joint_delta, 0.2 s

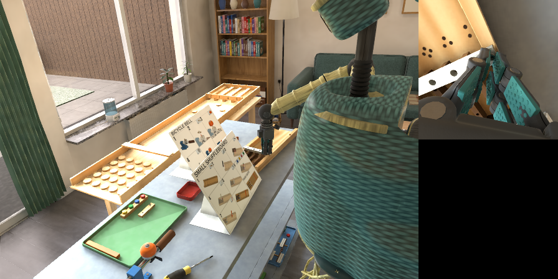R joints 118 81 36 107 86 63 159, 576 -581 63, 0 0 -100, -72 70 1, 8. Torso joints 775. Base. Camera -88 845 928, 53 -72 -44, -82 -56 -8

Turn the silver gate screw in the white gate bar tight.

R500499500500501500500515 B500500500
